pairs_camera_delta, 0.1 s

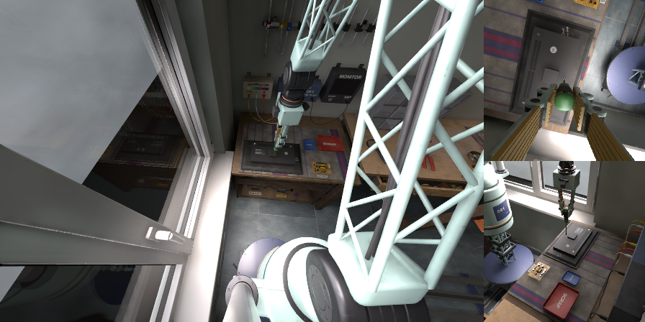R 190 -105 827, 0 54 84, 3 84 -54, 31. Camera 882, 0 -54 -84

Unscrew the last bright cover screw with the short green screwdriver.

position x=+0 y=+0 z=+2 rotation rx=+0.0 ry=-11.4 rz=-17.7 grip=-30
